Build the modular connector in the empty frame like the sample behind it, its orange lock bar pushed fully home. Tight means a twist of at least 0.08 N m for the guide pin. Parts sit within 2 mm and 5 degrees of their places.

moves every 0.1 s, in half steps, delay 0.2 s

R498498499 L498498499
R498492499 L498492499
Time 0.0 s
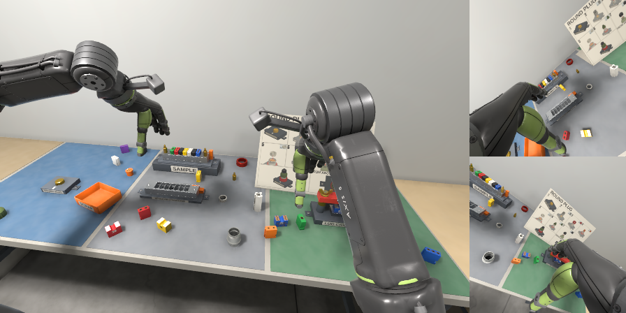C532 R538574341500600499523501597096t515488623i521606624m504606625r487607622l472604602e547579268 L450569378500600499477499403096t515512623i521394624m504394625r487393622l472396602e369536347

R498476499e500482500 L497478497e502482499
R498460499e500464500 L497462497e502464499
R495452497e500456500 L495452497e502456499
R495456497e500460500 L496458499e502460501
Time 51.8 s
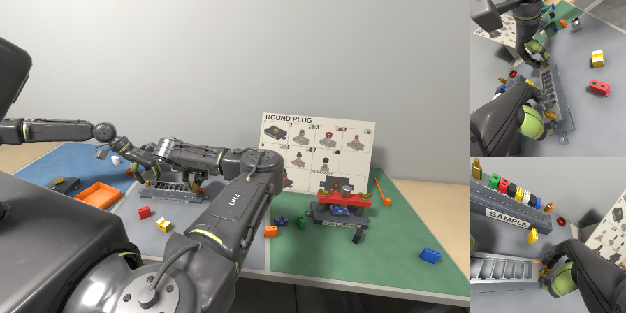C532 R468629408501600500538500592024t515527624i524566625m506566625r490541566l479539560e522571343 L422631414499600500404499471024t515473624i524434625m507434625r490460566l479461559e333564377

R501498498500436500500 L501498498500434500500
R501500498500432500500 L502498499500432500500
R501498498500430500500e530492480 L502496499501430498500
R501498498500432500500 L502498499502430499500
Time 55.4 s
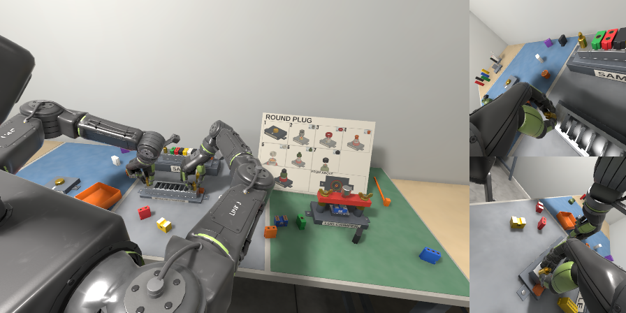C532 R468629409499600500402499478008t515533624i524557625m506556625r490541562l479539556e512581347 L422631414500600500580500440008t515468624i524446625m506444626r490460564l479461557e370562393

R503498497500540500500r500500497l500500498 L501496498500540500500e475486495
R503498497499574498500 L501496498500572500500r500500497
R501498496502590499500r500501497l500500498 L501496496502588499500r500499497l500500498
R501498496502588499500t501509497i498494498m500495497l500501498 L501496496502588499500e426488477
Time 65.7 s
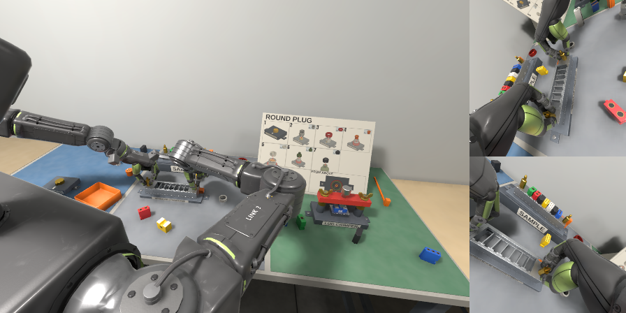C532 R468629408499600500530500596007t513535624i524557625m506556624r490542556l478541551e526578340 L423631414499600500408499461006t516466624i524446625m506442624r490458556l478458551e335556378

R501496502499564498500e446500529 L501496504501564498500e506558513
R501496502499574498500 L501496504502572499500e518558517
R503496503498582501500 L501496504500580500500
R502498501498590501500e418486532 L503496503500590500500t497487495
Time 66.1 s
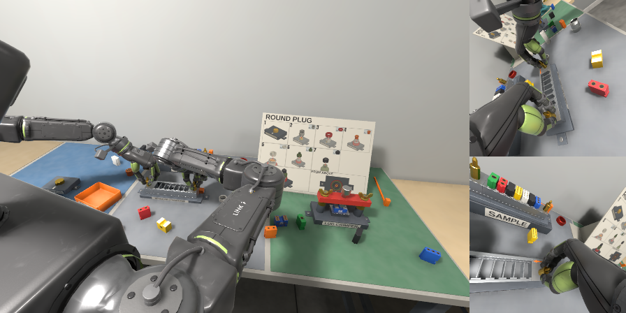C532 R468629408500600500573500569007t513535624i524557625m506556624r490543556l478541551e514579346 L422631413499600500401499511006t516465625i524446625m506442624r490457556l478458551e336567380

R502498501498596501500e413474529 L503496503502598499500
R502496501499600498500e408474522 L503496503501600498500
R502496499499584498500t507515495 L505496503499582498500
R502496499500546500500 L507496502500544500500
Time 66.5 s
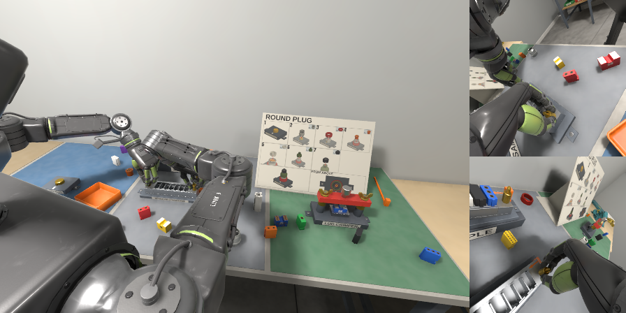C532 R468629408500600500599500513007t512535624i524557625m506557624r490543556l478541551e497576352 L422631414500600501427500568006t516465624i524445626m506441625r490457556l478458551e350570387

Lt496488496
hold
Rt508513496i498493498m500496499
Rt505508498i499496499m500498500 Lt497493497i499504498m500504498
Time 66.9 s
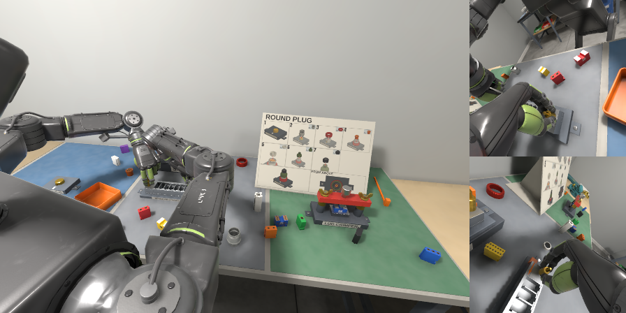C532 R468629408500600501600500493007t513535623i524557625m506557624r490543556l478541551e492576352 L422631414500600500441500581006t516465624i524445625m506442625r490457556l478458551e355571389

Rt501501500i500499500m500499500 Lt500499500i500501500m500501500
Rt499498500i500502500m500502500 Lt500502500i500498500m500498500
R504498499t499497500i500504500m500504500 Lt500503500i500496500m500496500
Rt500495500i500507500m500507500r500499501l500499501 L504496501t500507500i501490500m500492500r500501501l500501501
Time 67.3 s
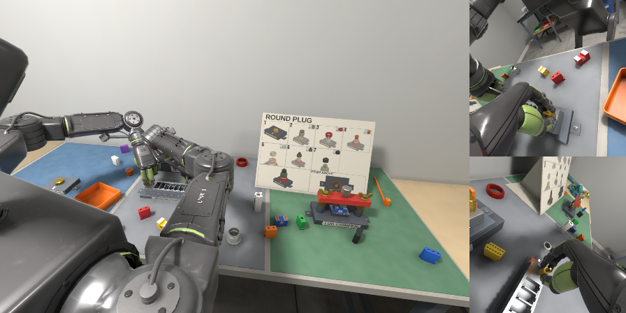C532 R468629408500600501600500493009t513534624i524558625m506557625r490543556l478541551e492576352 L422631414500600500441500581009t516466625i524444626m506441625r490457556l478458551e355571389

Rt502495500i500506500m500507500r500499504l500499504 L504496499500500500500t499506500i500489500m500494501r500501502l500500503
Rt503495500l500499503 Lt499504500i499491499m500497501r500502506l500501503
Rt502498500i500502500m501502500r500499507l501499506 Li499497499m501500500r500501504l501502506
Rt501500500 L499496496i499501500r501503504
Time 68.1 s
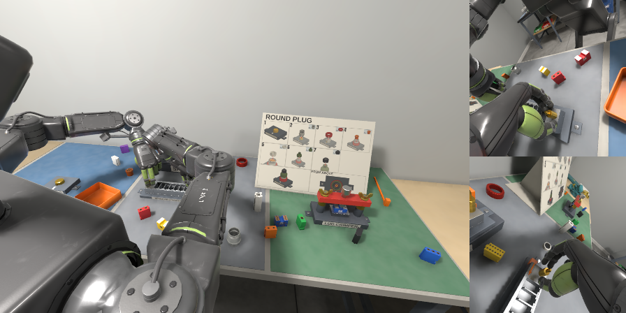C532 R468629409500600500600500497023t515528624i524566625m507566625r490540565l479539559e493576352 L422630414500600500438500578024t515473624i523434626m507435625r490461563l478460558e354571389

R503498495500400500500 L501496496500400500500r500499501l500500501
R501496496500404500500e579476478 L501496496501404498500r500499501
R501498496500416500500 L503496495501414498500r500499501
R501498498501424502500 L503498497499424498500r500499501
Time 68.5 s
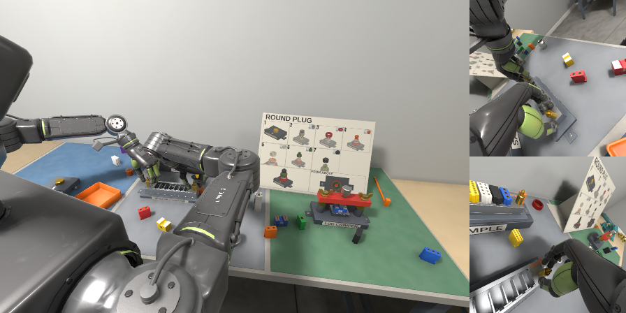C532 R468629409500600500573500568023t515528624i524566625m507566625r490540566l479539559e510572348 L422631414500600501401499513023t515473624i524434625m507434625r490460565l479461559e338569381

R502498499501430502500 L501498498499430498500e480466483
R502498499500436500500 L501498498500432500500
R501498498500438500500e542494474 L501496498500436500500e499486496
R501496496501436502500 L501498496498436499500e500490500
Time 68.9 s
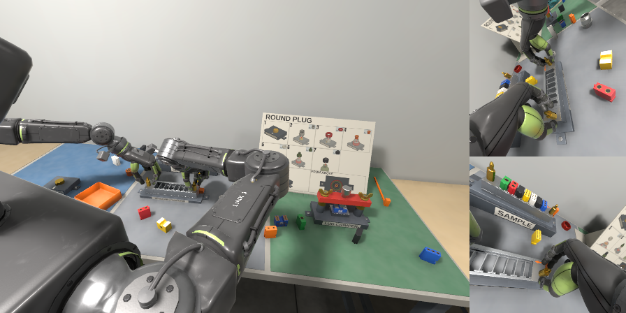C532 R468629409500600500535500594023t515528624i524566625m507566625r490540566l479539559e523570343 L422630414499600501406500467023t515473624i524434625m507434625r490460566l479461560e333564377

R501496496501434502500 L501498498499432498500
R501498498500434500500 L502498499500432500500
R503502497500432500500e526496482 L502498499500430500500
R502498499501430502500 L502496499502428499500e535500525
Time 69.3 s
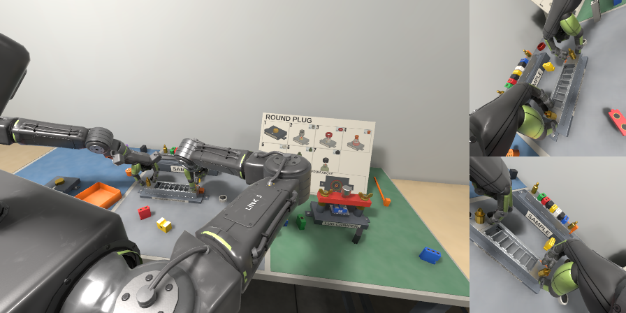C532 R468629408500600499480501598023t515528624i524566625m507566625r490540566l479539559e531569337 L422631414500600499438499422023t515473624i524434625m507434625r490460566l479461560e334563378

R501498498500430500500 L502496499501430498500
R501496498502430499500 L502496499499430498500
R501498498502430501500 L501498498500430500500
R499498498501430502500e486548509 L501500498500430500500e569498533
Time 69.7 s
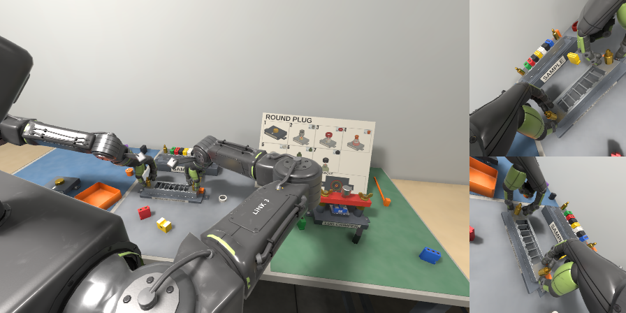C532 R468629409500600500433500574023t515528624i524566625m507566625r490540566l479539559e534570335 L423630414501600500486500401023t515473624i524434625m507434625r490460566l479461560e342564383

R499498498500424500500e466566519 L500498500498426501500
R501498496500414500500e446564529 L500498500498416501500
R501500496500408500500 L499498498498408501500
R501500496502402499500 L501500496498404501500e584490520
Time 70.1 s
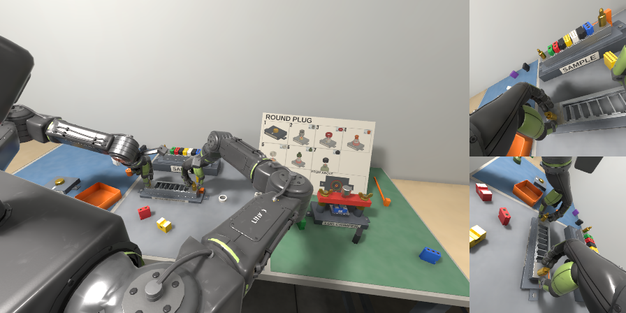C532 R468629409500600499405500532023t515528624i524566625m507566625r490540566l479539559e527582338 L423630414500600500536500407023t515473624i524434625m507434625r490460566l479461560e357564390

R499498496502418499500 L501500496500420500500e575468512
R499496496500458500500 L499496498500458500500
R501496496 L499496498500488500500
L501498496
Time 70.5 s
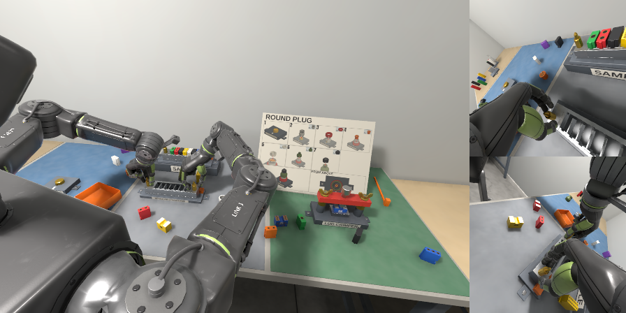C532 R468629409499600499402499478023t515528624i524566625m507566625r490540566l479539559e512581347 L422631414500600500580500440023t515473624i524434625m507434625r490460566l479461560e370561393

R503496495502500499500
R503498497
hold
Rt500504500i500495500m500496500 Lt500495500i500505500m500504500
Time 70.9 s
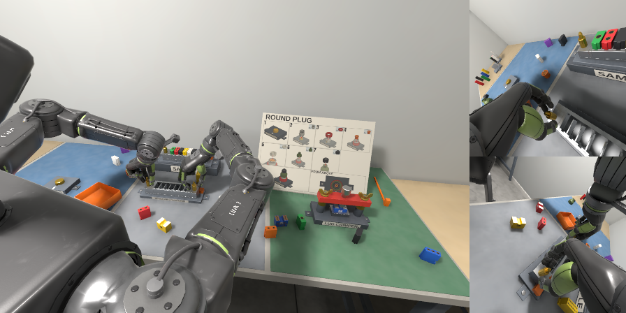C532 R468629409499600500402499478023t515528624i524566625m507566625r490540566l479539559e512581347 L423630414500600500580500440023t515473624i524434625m507434625r490460566l479461560e370561393

hold
Rt500504500i500495500m500496500 Lt500495500i500505500m500504500
Rt500503500i500495500m500495500 Lt500496500i500506500m500505500
Rt500503500i500495500 Lt500498500i500505500
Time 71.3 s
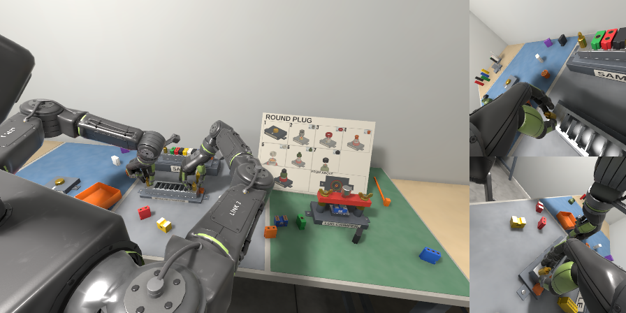C532 R468629409499600500402499478015t515532624i524561625m507562625r490540566l479539559e512581347 L423631414500600500580500440014t515468624i524439626m507439625r490460566l479461560e370561393

Rt500504500i500494500m500495500 Lt500501500i500506500m500505500
Rt500499500i500499500m500495500 Li500506500m499500500
Rt500501500i499498499m500499500 Li500506500m500499500
Rt501506498i499496498m500499498r500500499 Lt500493499i499502499m500502499
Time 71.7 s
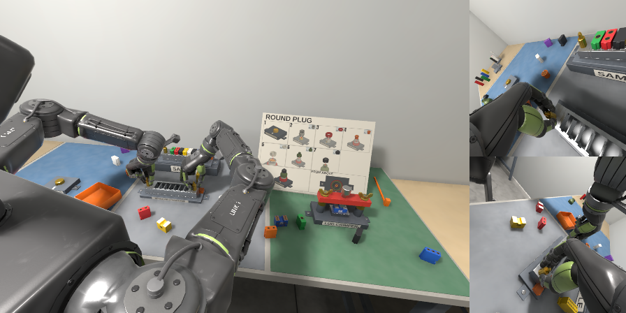C532 R468629409499600500402499478011t515532625i525558626m507557626r490540566l479539559e512581347 L423630414500600500580500440011t515469625i524445626m506441626r490460566l479461560e370561393

Rt501512497i498493498m499497498r500500497l500500498 Lt501488497i499504497m500505498r500500497l500500498
R501498498500504500500l501500497 L501498496500504500500t500492498i499502498m500504499l501500497
R501496498500514500500r500500497 L499498496500514500500t500492498i499504498m500504499
R501498498500534500500m500496498r500500497l501501497 L499496498500536500500t500491497i498505498m499505498r500500497l501499497
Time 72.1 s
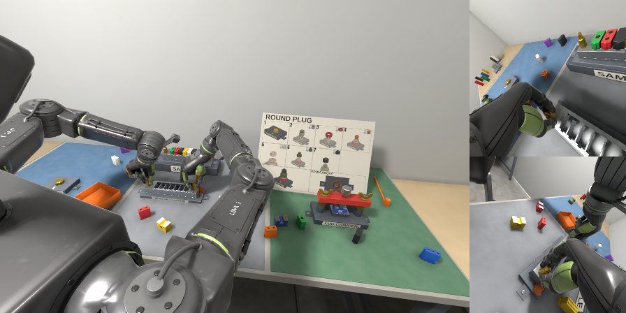C532 R468629409500600500402500480008t515534624i524557626m506557625r490540564l479539557e512581346 L423631414500600500578500438008t515467624i524445625m507442625r490460563l479461557e370561393

R501498498499566498500t501511497i499492497m500495498r500500497 L499496498500566500500t500490497m499506498e457488490
R501498498501588498500t502512496r500500497l500500498 L501498496502586501500t500488496i499506497m499506497r500500497l500500498
R501498498502592499500t502513496i498491497m500495498r500500497l500500498 L501496496502590501500t500486496r500500497l500500498e426486479
R499496498501586502500l500500498 L499496496500586500500i499507497l500500498
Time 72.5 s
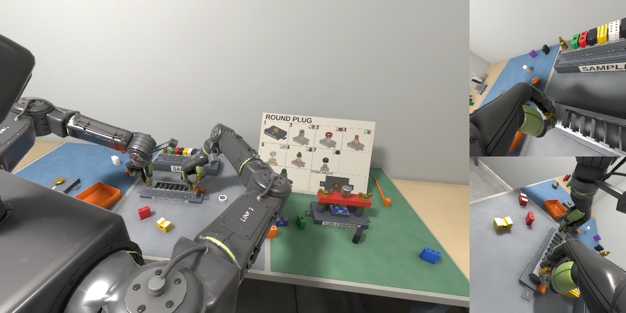C532 R468629409501600500403501523007t514535624i525557626m506557625r490540561l479540555e525583340 L423631414500600500545500411007t516467624i523446625m506443625r491460561l479460555e361559391

R500496500501582502500r500501497l500501498 L499496498500582500500t498487496i498506498m500506497r499499497l500499498
R500498500501578502500 L499496498502578499500l500499498e432500469
R500496500500578500500 L499496498502578499500
R500496500500578500500t504513496r500501499l500501499 L499496498500578500500
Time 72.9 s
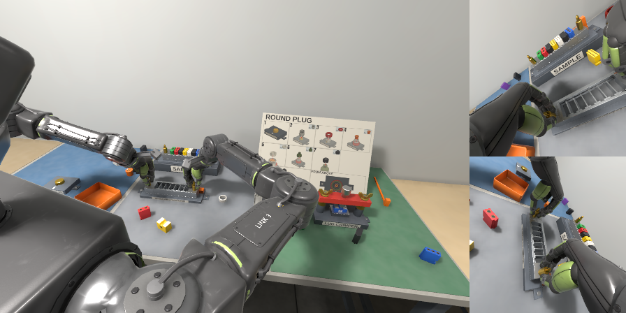C532 R468629408500600500434500575007t513535624i524556626m506556625r490541557l479540552e534579334 L423631414500600500485500401006t517465624i524445625m505443625r490459557l478459552e345558385

R500496500500578500500 L499496498500578500500r500498499l500499499e453496470
R500496500500572500500e478508517 L499498498500572500500e473484479
R500496500502566499500r499501499 L499498498500566500500
R500496500502564499500 L499496498500562500500
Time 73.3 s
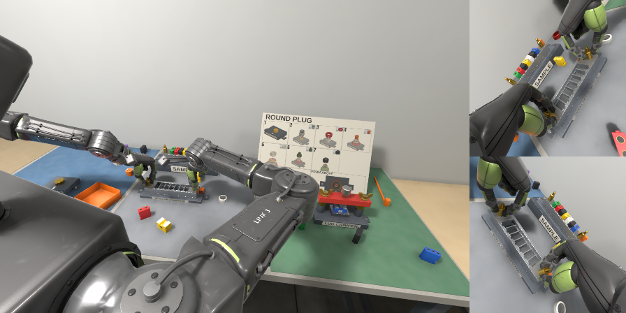C532 R468630408500600500491500600007t513534624i524556626m506556625r490542557l478541551e532578336 L423631413499600500429499430006t516465624i523446625m505442625r490457556l478458551e336557379

R500496500500562500500 L500498500500558500500
R500496500498558501500e460500527 L500496500502556499500t497488496i499506498m500508497e499514502
R500496500500556500500 L500496500502556499500e495540504
R500496500500560500500 L501496502500560500500e503554510
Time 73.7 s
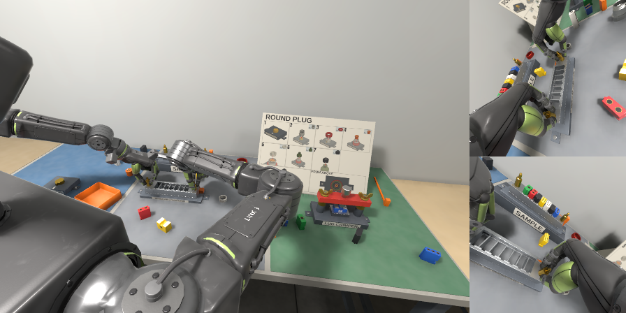C532 R468630408499600500530500595007t513534624i524556626m506556625r490542556l478541551e524579341 L422631414499600500408499462006t516466624i523446625m505442625r490457556l478458551e334557377

R500496500498570501500t505514495r500501500 L501496502500570500500e513560515
R500496500498578501500 L500496500502578499500
R500496500498586499500e420492533 L501496502502586499500
R499498498498594499500e412470533 L502496501500594500500
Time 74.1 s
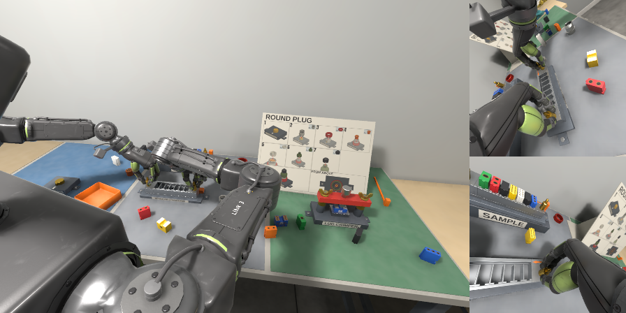C532 R468630408499600500578500563007t513534624i524555626m506556625r490543556l478541551e513581346 L422631413500600500402500520006t516466624i524446625m506443625r490457556l478458551e337568380

R500496500498598499500t507515496e410472526 L502496501500598500500
R500496500498598501500e406482521 L502496501501596502500
R499496498500566500500e435486512 L502496501501564502500
R501496498500526500500 L504496501500526500500t496487495i499505498m500507496
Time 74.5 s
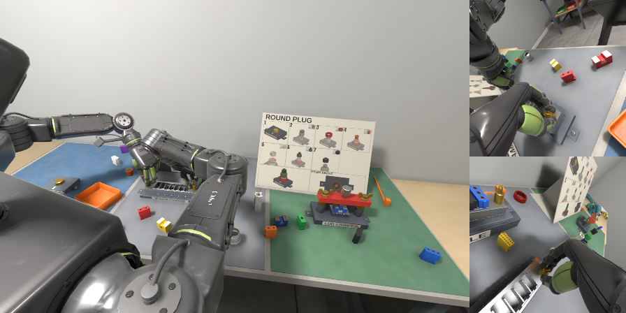C532 R468629408500600500600500504007t512534624i524555626m506557625r490543556l478541551e494576352 L422631414500600500432500574006t516466624i524446625m506443625r490457556l478458551e352570388

hold
hold
Rt505508497i499495498m500496498 Lt497493498i499503499m500505498
Rt501501500i500499500m500499500 Lt500499500i500501500m500501500
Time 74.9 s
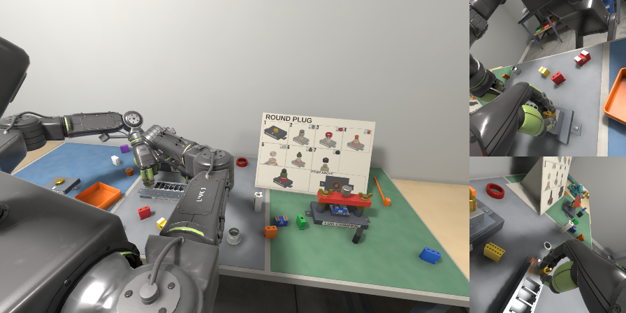C532 R468629408500600501600500493007t513535624i524556626m506557625r490543556l478541551e492575353 L422631414501600499441501581006t516465624i524446625m506442625r490457556l478458551e355571389

Rt500498500i500502500m500502500 Lt500502500i500498500m500498500
Rt500497500i500504500m500504500 L502496499t500504500i500496500m500496500
Rt501493500i501512501m500508500r500499501l500499501 Lt500507500i500490500m500493500r500501501l500501501
Rt502493500i500509500m500508500r500500503l501498503 Li500489500m500493500r500501502l500500503
Rt502496500i499505499m500505500r500498506l501498505 Lt500503500i499491500m500496500r500502506l500501504
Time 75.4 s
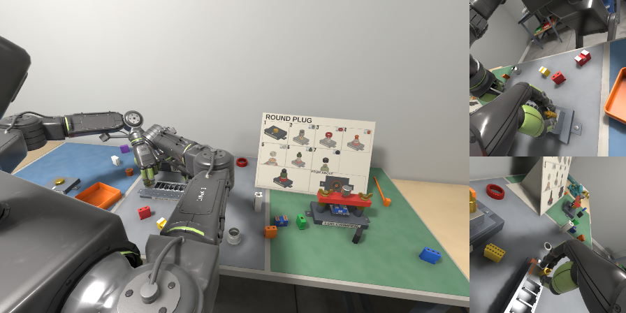C532 R468629409500600500600500493020t513529624i525564626m506563625r490542557l478541552e492575353 L423631414501600500441501581019t516471624i525438625m506437625r490458557l478458551e355571389

Rt501500500m500501500r500499503 Lt499500500i499497500r500501504l501502506
Rt501502500r500497504 Li499501500r500503504
R501498498r500498503l500500502 Lr500502503l500501502
R504498499500484500500 L501498498501486502500r500501503l500500502
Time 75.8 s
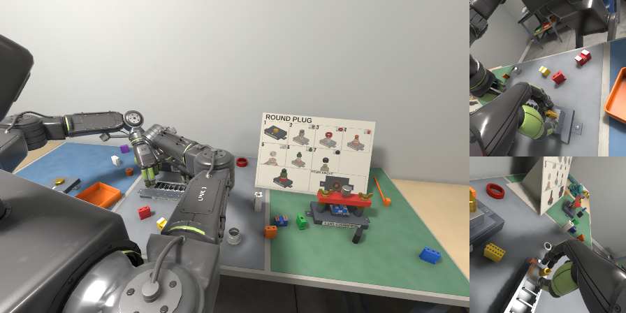C532 R468629409500600500600500493024t514527624i524566625m506566625r490541561l479539556e492575353 L423630414501600500441501581024t515473624i524433625m506434625r490460561l478460557e355571389

R501498498500446500500r500500502l500500502 L501498498501446502500
R501496498500414500500e572480488 L501498496500412500500
R501496496500402500500r500501502l500500502 L500496494501400498500r500499501
R501496496501404502500 L501496496501404498500r500499501l501501501
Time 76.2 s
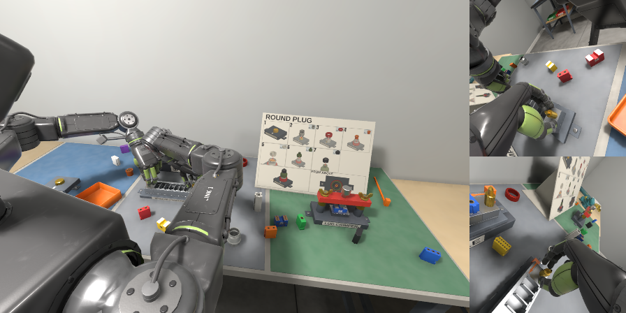C532 R468629409500600500596500529023t515528624i524566625m506566625r490539565l478539558e501572351 L422631414499600500416500555023t515473624i524434625m506434625r490461564l478460559e346570386

R501498496501414502500e572482476 L503496497499416498500r500499501e453476470
R503498497500424500500 L503498497499424498500
R504498499500432500500l501500500 L501498498500430500500r500500501
R501498498501436502500 L501498498498434501500
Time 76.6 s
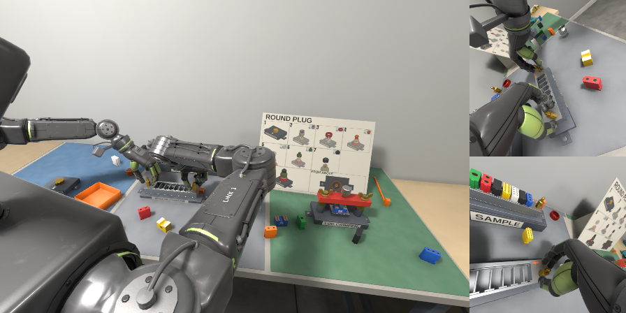C532 R468629409500600500557500582023t515528624i524566625m506566625r490540566l478539559e517569346 L423630414500600501400500492023t515473624i524434625m506434625r490460566l479461560e334566378

R499498498501438502500e544496474 L501498498499436498500e499478496
R501498498500436500500 L501498496500434500500
R501498498500434500500 L501496496500432500500
R501498498501432502500 L502498499500432500500
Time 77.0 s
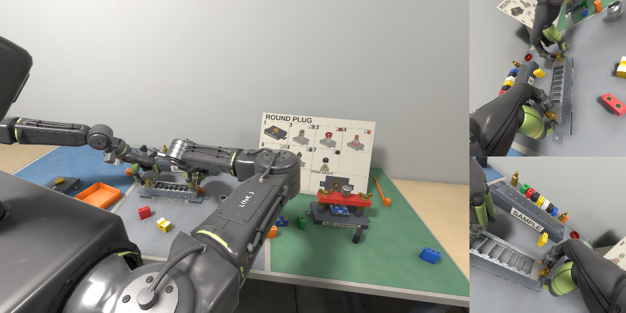C532 R468629409500600499505501600023t515528624i524566625m506566625r490540566l479539559e527568340 L422631414499600500420499440023t515473624i524434625m506434625r490460566l479461560e332562377

R501498498501432502500e524488482 L502498501501430498500
R501498498500432500500 L502496501501430498500
R501496498502434499500 L499496498500432500500e544500528
R501500498501432502500 L499498498500432500500
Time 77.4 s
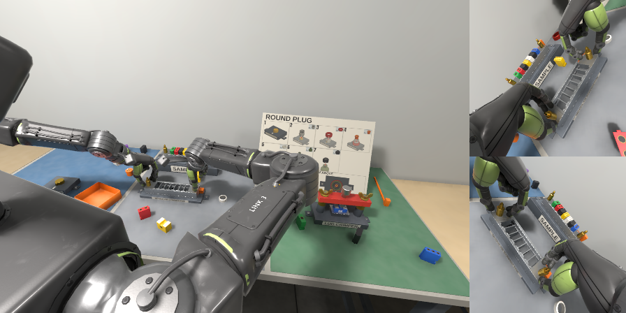C532 R468629409500600499455501589023t515528624i524566625m506566625r490540566l479539559e533566336 L422630414500600500460500408023t515473624i524434625m506434625r490460566l479461560e337564380

R501498498501432502500 L502498499500434500500e560496532
R501496498502432499500 L501498498500434500500
R499496496502428499500e472566517 L501498498500428500500
R501498496500418500500e451578525 L499498498498418499500
